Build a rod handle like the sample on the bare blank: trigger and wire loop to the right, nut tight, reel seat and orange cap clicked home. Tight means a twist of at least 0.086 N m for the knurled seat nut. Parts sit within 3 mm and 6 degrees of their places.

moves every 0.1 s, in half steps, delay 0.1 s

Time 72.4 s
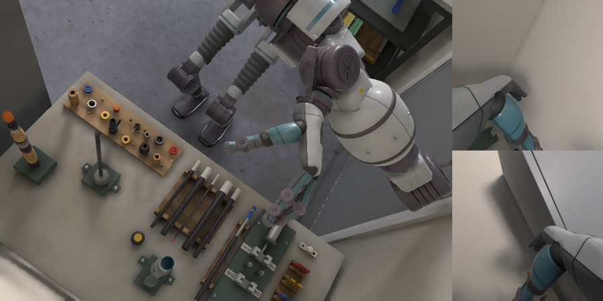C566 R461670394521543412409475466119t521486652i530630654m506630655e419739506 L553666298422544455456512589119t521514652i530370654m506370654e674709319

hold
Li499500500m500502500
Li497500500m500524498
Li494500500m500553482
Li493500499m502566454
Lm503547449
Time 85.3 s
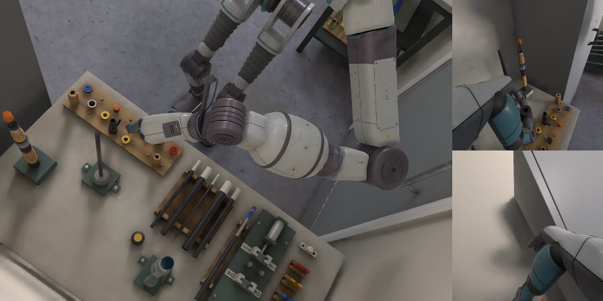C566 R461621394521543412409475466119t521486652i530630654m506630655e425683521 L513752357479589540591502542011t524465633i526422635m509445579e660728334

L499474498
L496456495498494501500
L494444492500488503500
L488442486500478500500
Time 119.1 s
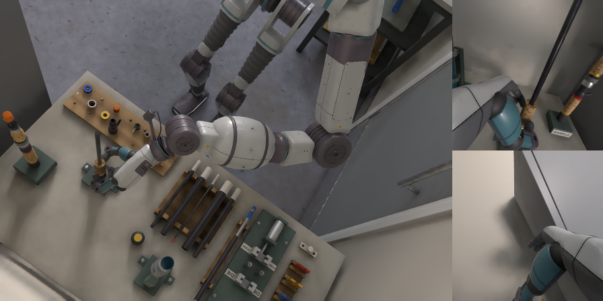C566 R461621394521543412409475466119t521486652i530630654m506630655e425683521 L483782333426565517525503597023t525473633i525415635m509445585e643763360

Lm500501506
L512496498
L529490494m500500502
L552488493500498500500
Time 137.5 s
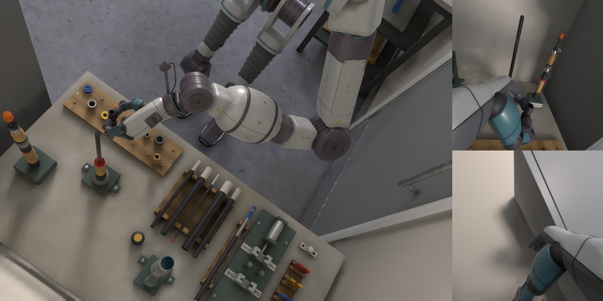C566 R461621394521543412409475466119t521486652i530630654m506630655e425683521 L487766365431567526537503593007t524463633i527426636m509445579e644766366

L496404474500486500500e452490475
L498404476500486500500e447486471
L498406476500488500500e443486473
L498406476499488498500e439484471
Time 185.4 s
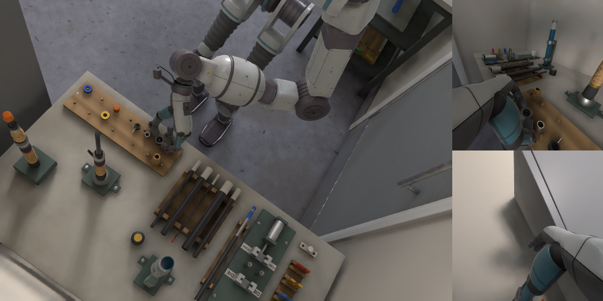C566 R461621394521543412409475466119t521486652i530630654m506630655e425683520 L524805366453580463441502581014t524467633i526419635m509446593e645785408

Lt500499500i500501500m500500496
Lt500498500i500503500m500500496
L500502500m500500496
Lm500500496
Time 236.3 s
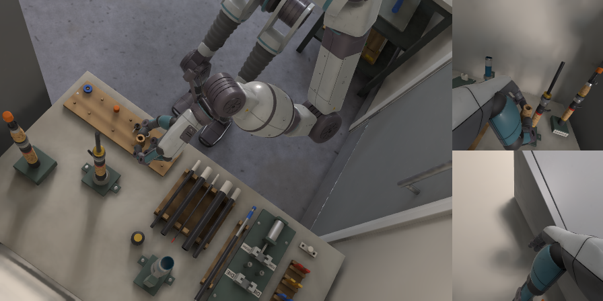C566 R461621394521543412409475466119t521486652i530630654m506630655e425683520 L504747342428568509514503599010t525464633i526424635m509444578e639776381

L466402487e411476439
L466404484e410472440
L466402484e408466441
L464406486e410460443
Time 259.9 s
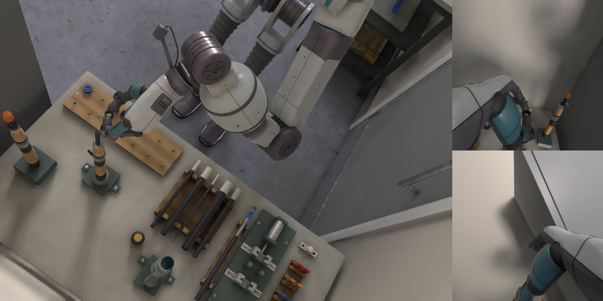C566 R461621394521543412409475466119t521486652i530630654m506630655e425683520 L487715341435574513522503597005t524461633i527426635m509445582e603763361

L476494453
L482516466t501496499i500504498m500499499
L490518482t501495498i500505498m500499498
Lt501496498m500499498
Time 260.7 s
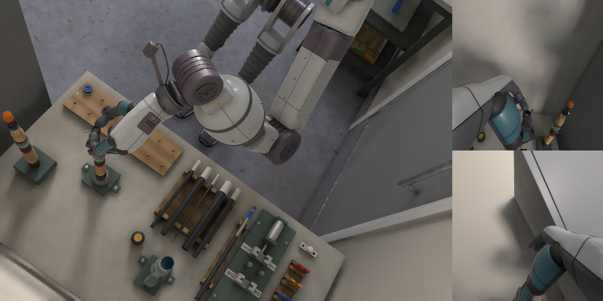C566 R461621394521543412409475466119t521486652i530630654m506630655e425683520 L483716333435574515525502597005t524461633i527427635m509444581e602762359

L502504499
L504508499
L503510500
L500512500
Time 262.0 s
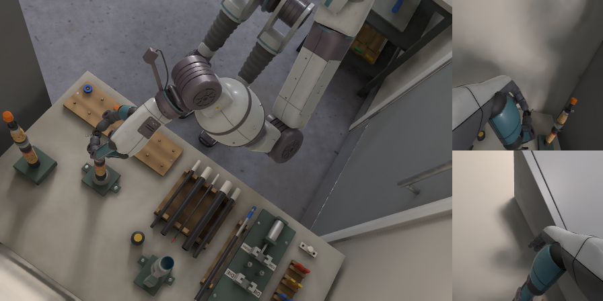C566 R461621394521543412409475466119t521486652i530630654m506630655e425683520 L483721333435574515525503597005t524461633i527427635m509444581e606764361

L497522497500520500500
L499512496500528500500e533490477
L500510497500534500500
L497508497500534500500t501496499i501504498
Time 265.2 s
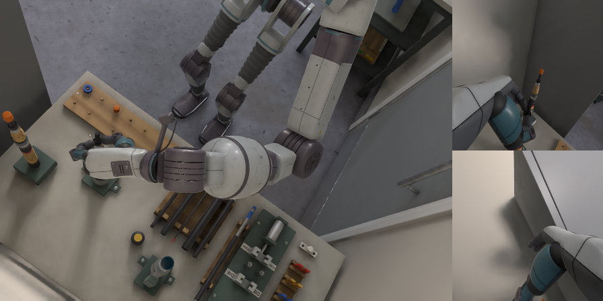C566 R461621394521543412409475466119t521486652i530630654m506630655e425683520 L483732333468574559589503545005t525461634i527427635m509444581e615753347

hold
Lt500499499i500501499
Lt500499500i500501500
Lt500501500i500499500
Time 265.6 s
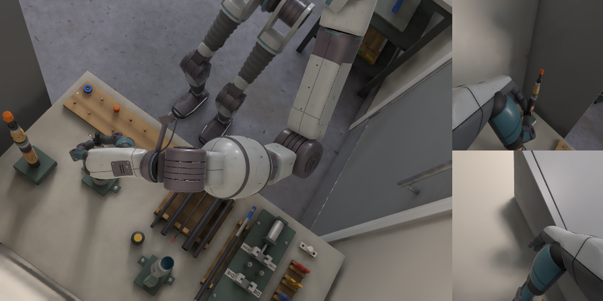C566 R461621394521543412409475466119t521486652i530630654m506630655e425683520 L483733333468574559589503546005t525461633i527426635m509444581e615753347

hold
Lt500501500i500499500
Lt500502500i500498500
Lt500506500i499494500m500500501
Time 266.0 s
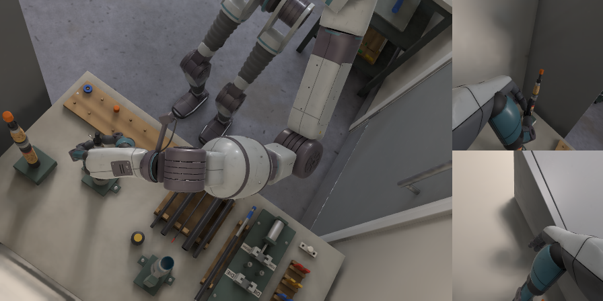C566 R461621394521543412409475466119t521486652i530630654m506630655e425683520 L483733333468574559589503546007t525462634i527425635m509444581e615753347

Li499493500m500501506
Lt500503500m500501508
Lt500499500m500501508
Lm500500506
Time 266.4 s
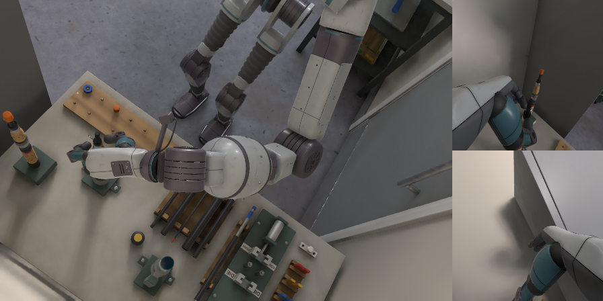C566 R461621394521543412409475466119t521486652i530630654m506630655e425683520 L483733333468574559589503546015t525467634i526418635m509445587e615753347

hold
Lm500500502
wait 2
Lt499497500i500504500m500500501
Lt500496500i501505500
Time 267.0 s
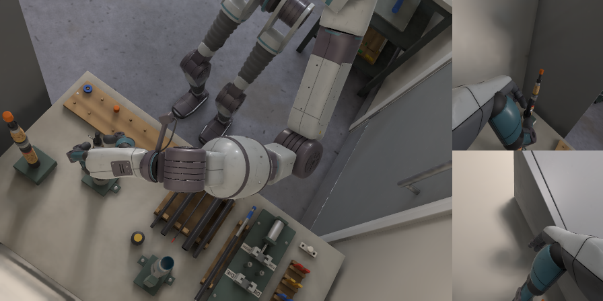C566 R461621394521543412409475466119t521486652i530630654m506630655e425683520 L483733333468574559589503546014t525466634i526418635m509446592e615753347

Lt500496500i501505500
Li501505500
Lt500498500i501505500
Lt500503499i500505500
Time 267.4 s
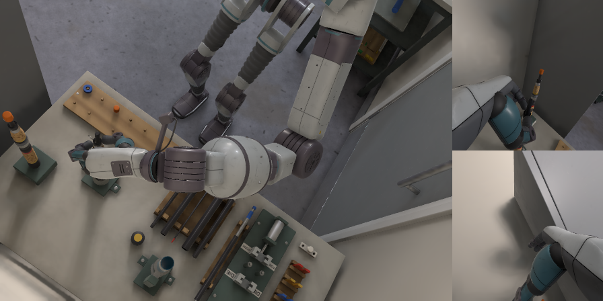C566 R461621394521543412409475466119t521486652i530630654m506630655e425683520 L483733333468574559589503546007t524462634i527424635m509446593e615753347

Lt500501499i500500499
Lt500498499i500501499m500500499
Lt500494498i500502498m500501496
Li500505498
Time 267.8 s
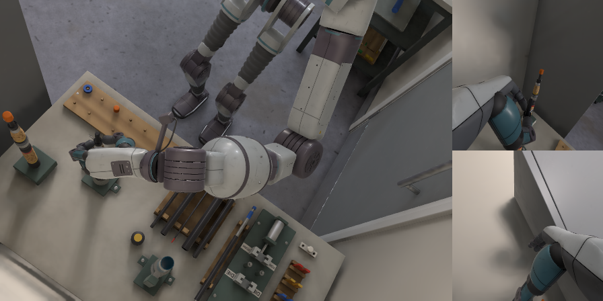C566 R461621394521543412409475466119t521486652i530630654m506630655e425683520 L483733333468574559589503546006t524462633i527426635m509446593e615753347

Li501504498m500500496
Lt501495499i501505498m500500496
Lm500500496
Li501505498m500500496
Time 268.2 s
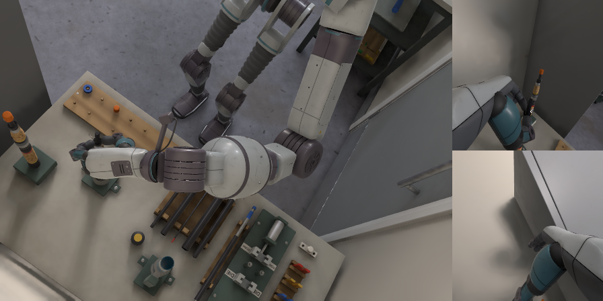C566 R461621394521543412409475466119t521486652i530630654m506630655e425683520 L483733333468574559589503546004t524461633i527427635m509446588e615753347

Lm500500496
L500500500500502500500
L498500501500506500500m500500496
L498500501500506500500
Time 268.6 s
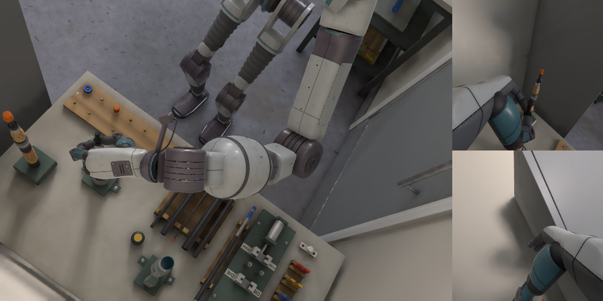C566 R461621394521543412409475466119t521486652i530630654m506630655e425683520 L483733333468574559590503544004t524461633i527427635m509446582e614753347

hold
Lm500498498
hold
hold
L501500502500496500500
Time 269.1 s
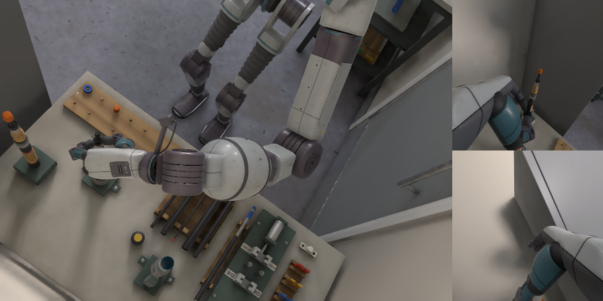C566 R461621394521543412409475466119t521486652i530630654m506630655e425683520 L483732333470574560590503543005t524461633i527427635m509444578e614753346

L501500502500490500500
hold
hold
hold
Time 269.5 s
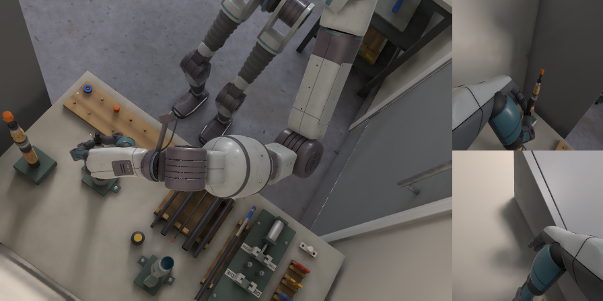C566 R461621394521543412409475466119t521486652i530630654m506630655e425683520 L483732333467574558588503547005t524461633i527427635m509444578e615754347

hold
Lt500497499i500503499
Lt500499500i500501500
Lt500501500i500499500
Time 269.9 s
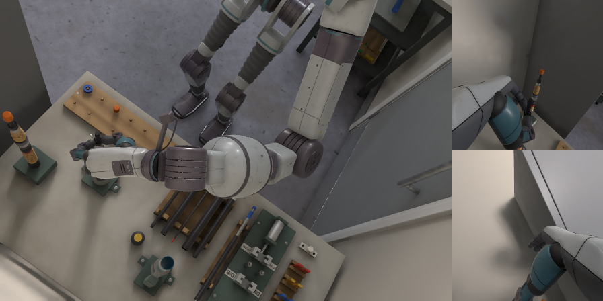C566 R461621394521543412409475466119t521486652i530630654m506630655e425683520 L483732333467574558588503547005t524461633i527427635m509444578e615754347

hold
Lt500502500i500499500
Li500498500
Lt500506500i499494500m500500501
Li499492500m500501506
Lt500503500i499494500m500500507
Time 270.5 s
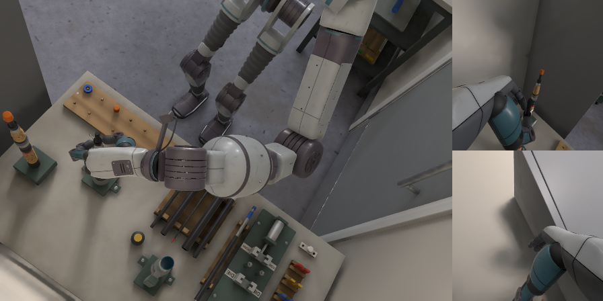C566 R461621394521543412409475466119t521486652i530630654m506630655e425683520 L483732333467574558588503547012t524465633i526422635m509444579e615754347

Lt500499500m500500507
Lm500500507
Lm500501506
Lm500501505
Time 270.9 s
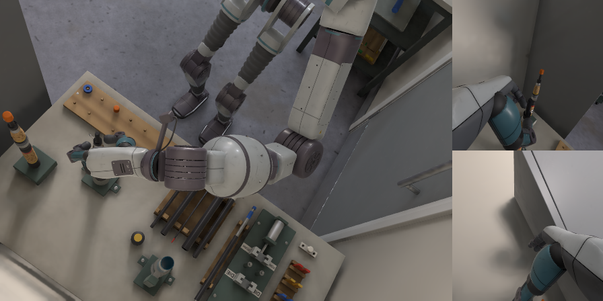C566 R461621394521543412409475466119t521486652i530630654m506630655e425683520 L483732333467574558588503547014t524466633i526418635m509445588e615754347

hold
hold
Lt500497500i500503500
Lt500496500i500505500
hold
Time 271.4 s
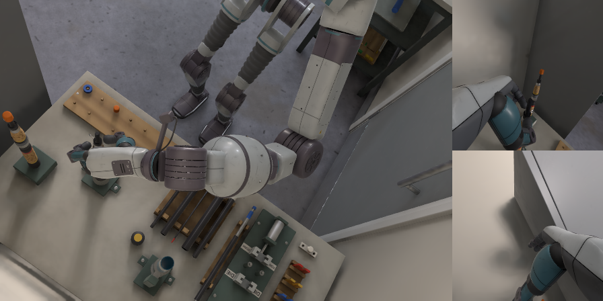C566 R461621394521543412409475466119t521486652i530630654m506630655e425683520 L483732333467574558588503547010t524464633i526420635m509446592e615754347

Lt501497500i501505500
Li500505500
Li500505500
Lt500502500i500501500
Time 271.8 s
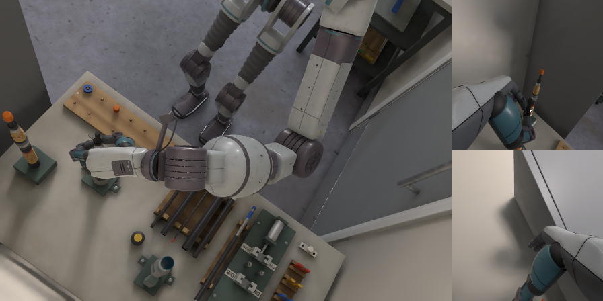C566 R461621394521543412409475466119t521486652i530630654m506630655e425683520 L483732333467574558588503547005t524461634i527426635m509446592e615754347

Lt500500499i500501499m500500499
Lt500497498i500502498m500500496
Lt501495498i501504498
Lm500500496
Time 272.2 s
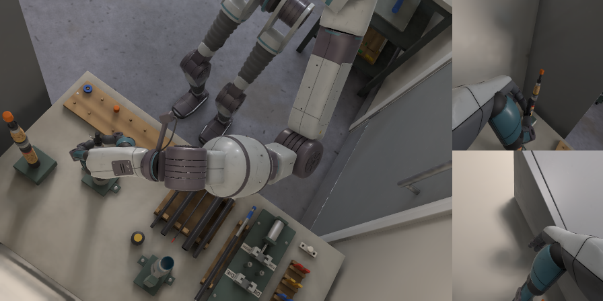C566 R461621394521543412409475466119t521486652i530630654m506630655e425683520 L483732333467574558588503547005t524461632i527426634m509446589e615754347

Lt501495499i501505499m500500496
Lt500495499m500500496
Lm500500496
Lt501494498i501505498m500500496
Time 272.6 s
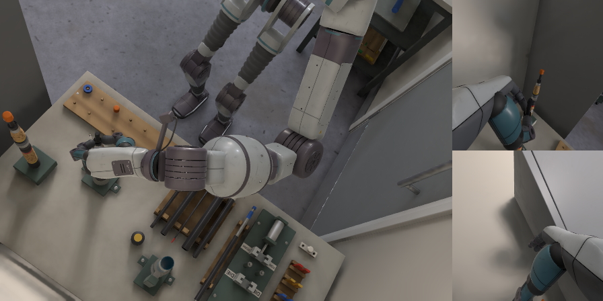C566 R461621394521543412409475466119t521486652i530630654m506630655e425683520 L483732333467574558588503547004t524460633i527427635m509446584e615754347

L500500500500496500500t501494498i501506498m500500496
L501502502500492500500
L501500502500494500500m500499497
hold
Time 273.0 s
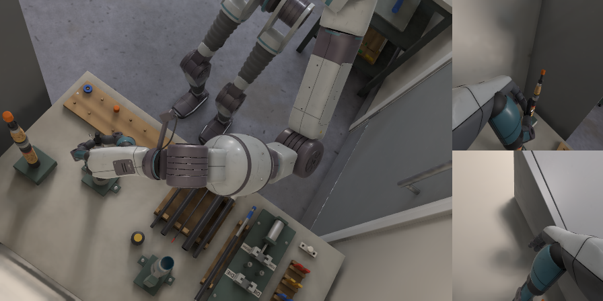C566 R461621394521543412409475466119t521486652i530630654m506630655e425683520 L483732333465574557587503550004t524460633i527427636m509445580e616754348

L498502501
hold
hold
L498502501500496500500
L498502501500492500500
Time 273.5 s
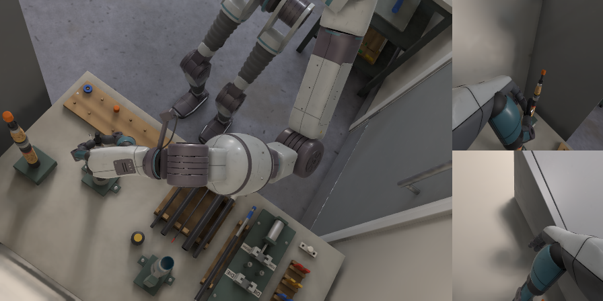C566 R461621394521543412409475466119t521486652i530630654m506630655e425683520 L483732333464574557586503551004t524460633i527427636m509445579e616755348

L500502503500492500500
L501502502500494500500
L500500503500496500500
L498500501
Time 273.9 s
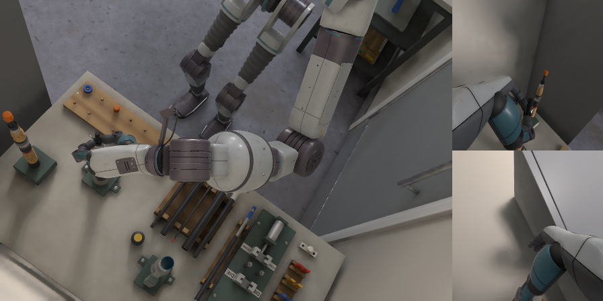C566 R461621394521543412409475466119t521486652i530630654m506630655e425683520 L483732333462574555584503555004t524460633i527427636m509445579e617756349

hold
hold
hold
Lt501497499i500503499
Lt501500500i500501500
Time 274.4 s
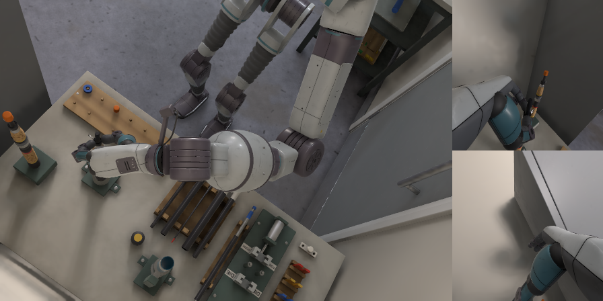C566 R461621394521543412409475466119t521486652i530630654m506630655e425683520 L483732333461574555583503555004t524461633i527427636m509445579e617756349

Lt500501500i500499500
Lt500501500
Lt500501500i500499500
Lt500502500i500499500
Lt500506500i499494500m500500501
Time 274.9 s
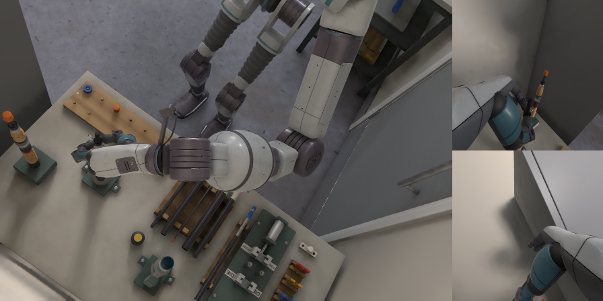C566 R461621394521543412409475466119t521486652i530630654m506630655e425683520 L483732333462574555583503555007t524462633i527425636m509445579e617756349

Lt500507500i499490499m500501506
Lt500504500i499493499m500500507
Lt501500500m500500507
Lt501498500m500500507
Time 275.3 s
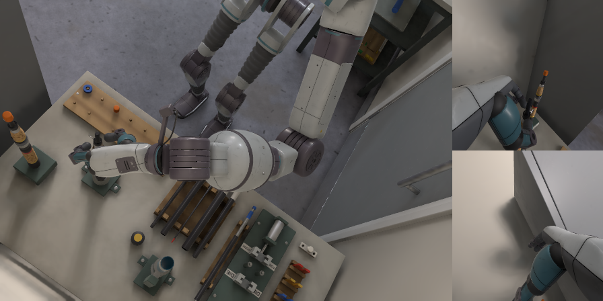C566 R461621394521543412409475466119t521486652i530630654m506630655e425683520 L483733333462574555583503555017t524468633i526417635m509445586e617756349

Lt500498500i500501500m500501506
Lm500500505
hold
hold
L511494483t500501500i500499500
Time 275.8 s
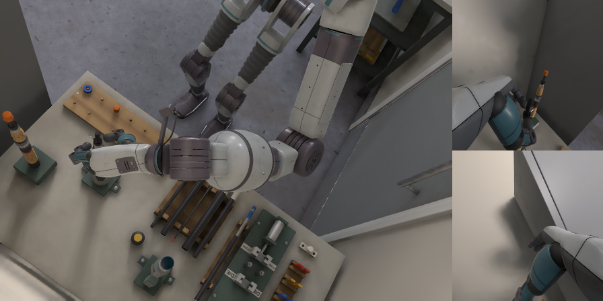C566 R461621394521543412409475466119t521486652i530630654m506630655e425683520 L483732333461574555583503555014t524466633i526418635m509445593e617756349

L527490467
L544500465500496500500
L556520479500492500500
L556544508500488500500
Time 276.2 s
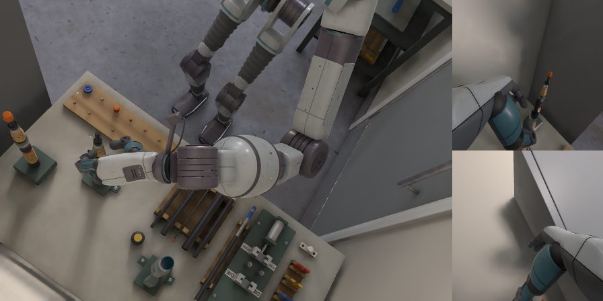C566 R461621394521543412409475466119t521486652i530630654m506630655e425683520 L490732327460574554582503557016t524467633i526417635m509445593e625755348

L549564537501486502500
L541576557501484502500
L531576565500484500500
L520574567500486500500
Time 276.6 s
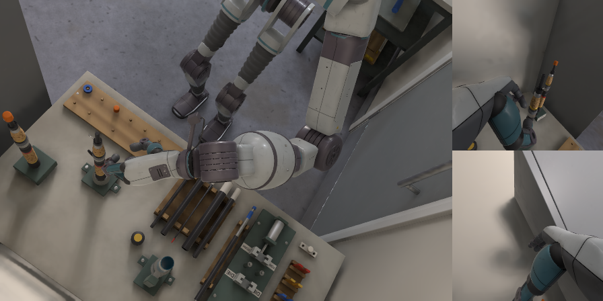C566 R461621394521543412409475466119t521486652i530630654m506630655e425683520 L500746336454574549575503566016t524467633i526417635m509445593e640766362

L511572569502486499500
L501570575502486499500
L492568577500486500500e509546594
L488566578500486500500
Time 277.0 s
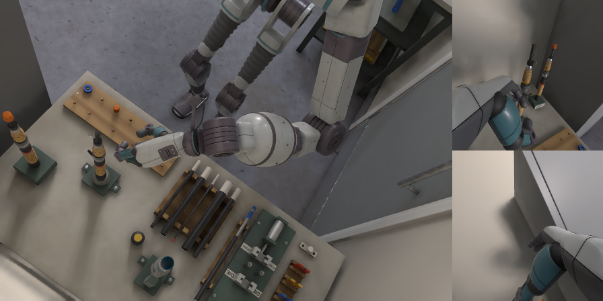C566 R461621394521543412409475466119t521486652i530630654m506630655e425683520 L502762351449574544568503574016t524467633i526417635m509445593e646775381

L486564580500486500500
L486564580500486500500
L485564578500486500500
L485564578500486500500
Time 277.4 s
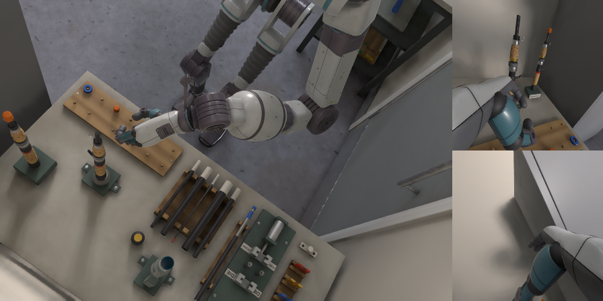C566 R461621394521543412409475466119t521486652i530630654m506630655e425683521 L499776368444573539560503580016t524467633i526417635m509445593e646783403

L486564580500486500500
L485564578500488500500e502516608
L486564570500488500500e513506571
L492558546500492500500e517500535
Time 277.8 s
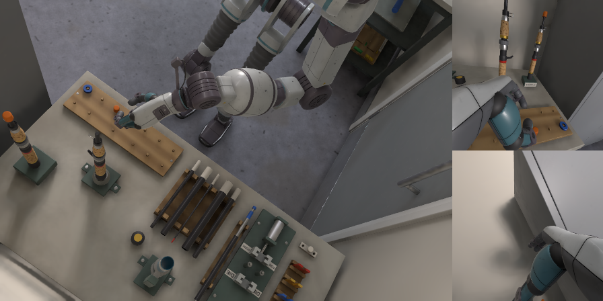C566 R461621394521543412409475466119t521486652i530630654m506630655e425683520 L495790385441573534552503586016t524467633i526417635m509445593e646786425

L495548522500496500500e512498524
L499530508e506500513
L500514503
hold
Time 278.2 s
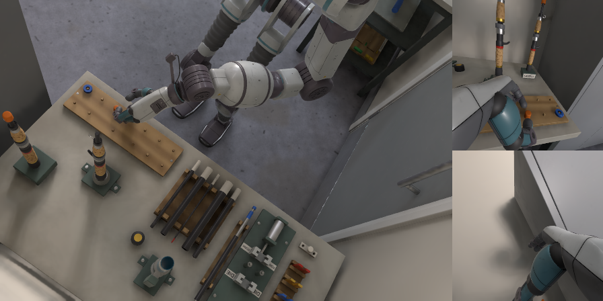C566 R461621394521543412409475466119t521486652i530630654m506630655e425683520 L494798390440573532549503587016t524467633i526417635m509445593e648786428

hold
hold
L489504496t500498500i500501500
L478508492t500498499m500500499e486500475
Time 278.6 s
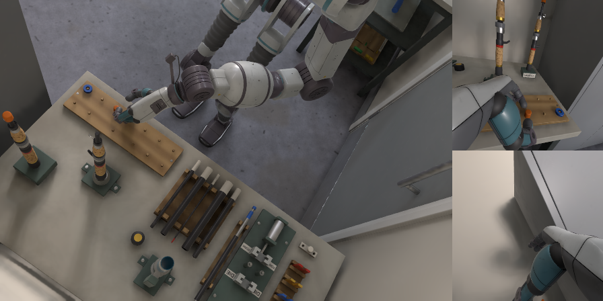C566 R461621394521543412409475466119t521486652i530630654m506630655e425683520 L494799390440573532549503587015t524467633i526417635m509445593e647787428

L475514492t500499500m499500500e491498455
L481518493t500499500i500501500e493500467
L489524496t500497499i500503499m500500498e495502491
L496522501t500499500i500501500m500500501e501500502
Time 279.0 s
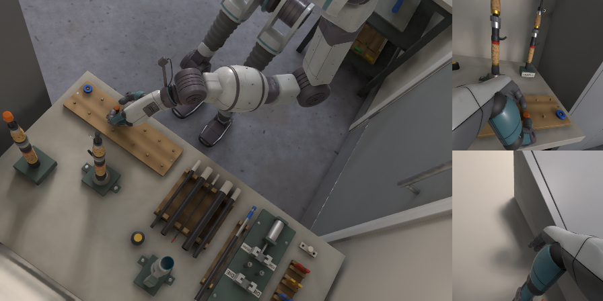C566 R461621394521543412409475466119t521486652i530630654m506630655e425683520 L489803389440573532549502587012t524465633i526419635m508445592e645787421

L498512501t500501500m500500501e503500503
Li500499501e501500502
hold
hold
L501500502t500497500i500503500
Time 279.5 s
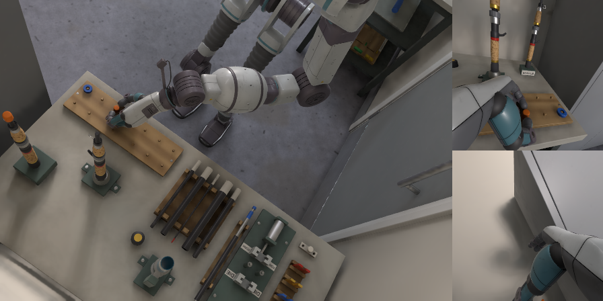C566 R461621394521543412409475466119t521486652i530630654m506630655e425683520 L489804389440573532549503587013t524465633i526419635m508445593e645786422

Lt500495500i500505500
L503498500i500505500
Li501505500
Li501505500
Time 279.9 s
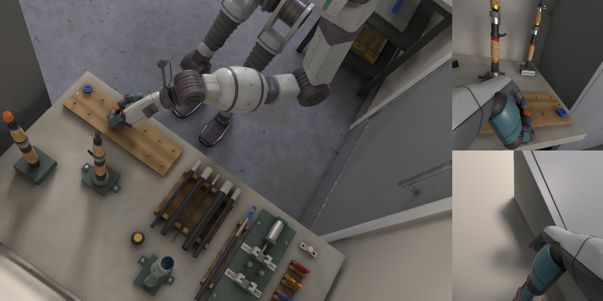C566 R461621394521543412409475466119t521486652i530630654m506630655e425683520 L490804389440573532549503587006t524461633i526424636m508445593e646786422

Lt500499500i501505500
Lt500501500i500501499
Lt500497498i500504497m500500497
Lt501494497i501506496m500501496
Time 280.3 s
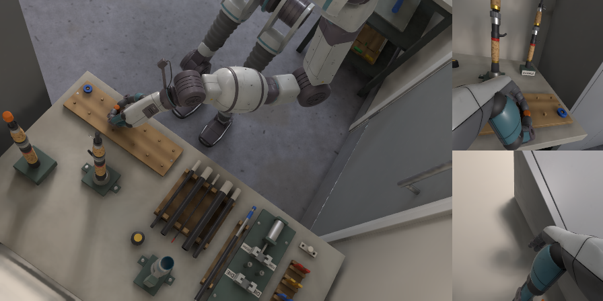C566 R461621394521543412409475466119t521486652i530630654m506630655e425683520 L490804389440573532549503587005t524461633i527426635m508445592e645786422

Lt501493497
Lt501492498i501508497m500500496
Lm500500496
L500498500m500500496
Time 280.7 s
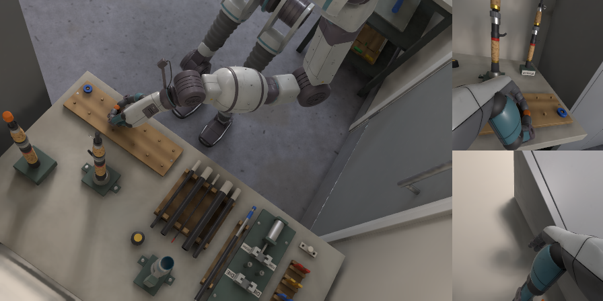C566 R461621394521543412409475466119t521486652i530630654m506630655e425683520 L490804389440573532549503587003t524460633i527427635m508446587e646786422

L500488500t501493497m500500496
L500472500m501500496
L499450493500498500500
L498432486500496500500m500500496
